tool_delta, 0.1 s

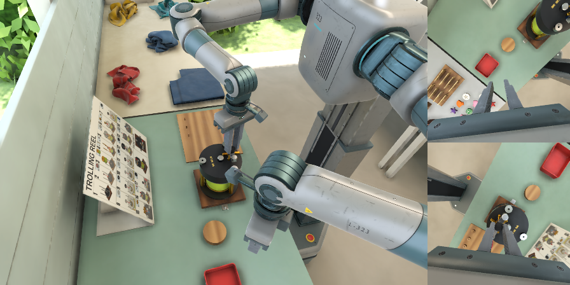R 82 657 573, 0 100 0, -81 0 -58, 23. L 121 609 242, 0 100 0, 44 0 90, 31. Base. Camera 874, 2 74 67, 100 -3 0

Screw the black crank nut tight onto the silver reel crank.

R500500501500500573495 L500500500500500500500 B500500500
